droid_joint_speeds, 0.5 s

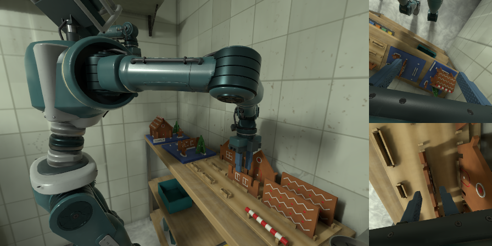R joints 88 69 -108 94 -92 70 -48, 441 -414 92, 0 0 -100, 95 -30 0, 36. L joints -20 141 58 115 -37 89 -120, 308 159 447, 0 0 -100, 0 100 0, 110. Torso joints 447. Base. Camera -101 -682 385, 66 72 -22, 74 -68 0

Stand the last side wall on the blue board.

[-0.05, -0.08, -0.17, -0.09, -0.01, -0.22, 0.01, 0.67, 0.01, 0.00, 0.00, -0.01, 0.01, 0.01, 0.00, 0.00, -0.005, 0.000, 0.000, 0.000]
